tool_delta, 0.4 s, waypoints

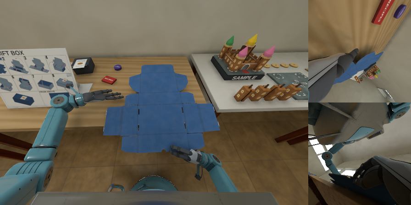R 86 529 132, -92 11 38, -18 -97 -16, 0, tips 16 41 124, 25 53 125, 4 54 125. L -229 372 408, 76 -52 39, -46 -86 -24, 28, tips 56 -104 74, 26 -141 100, 5 -153 102. Base. Head 0 52. Camera 1300, 0 78 62, 100 0 0

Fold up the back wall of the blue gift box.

R501490502497498493500t502525488i495486493m500493496 L486465530492485491501t500500500i500498496m500500500 B500500500
